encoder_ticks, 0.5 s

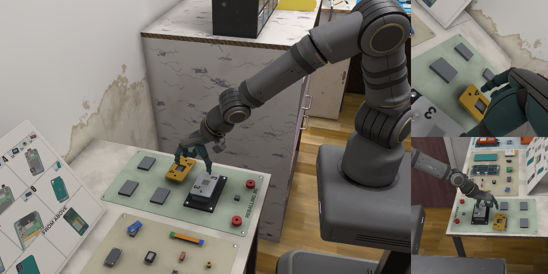R joints -49 17 -38 118 -10 14 35, 504 92 70, 0 4 -100, 99 -17 -1, 52, tips 13 -4 104, 12 85 104, 5 36 58. Torso joints 496. Base. Camera 309 728 660, 19 -78 -60, -98 -21 -4
1485,2243,1615,3391,1936,2211,2446,52,13,-4,104,12,85,104,5,36,58,496,0,0,2048

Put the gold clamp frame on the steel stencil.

1683,2391,1729,3249,2027,2190,2340,59,13,-9,104,12,87,104,5,37,62,496,0,0,2048
